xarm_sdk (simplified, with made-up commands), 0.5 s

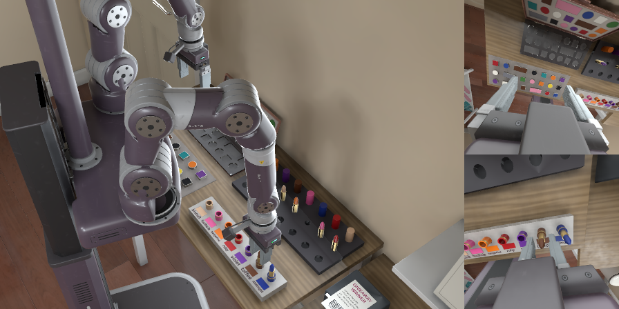R 304 -245 79, 0 0 -100, 28 -96 0, 30. L 294 275 254, 0 0 -100, 35 -94 0, 94. Base. Camera -28 -1000 1260, 23 67 -71, 94 -33 -1
right.set_servo_cartesian([304.3, -245.0, 78.6, 180.0, 0.1, 16.3])
right.set_gripper_position(271)
left.set_servo_cartesian([294.3, 274.6, 253.7, 180.0, -0.3, 20.3])
left.set_gripper_position(850)
base.move(0.0, 0.0, 0.0)

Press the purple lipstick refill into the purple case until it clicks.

right.set_servo_cartesian([329.5, -179.8, 135.7, 180.0, 0.3, 16.3])
left.set_servo_cartesian([293.0, 274.7, 254.0, 180.0, -0.3, 20.3])
base.move(0.1, 0.0, 0.0)
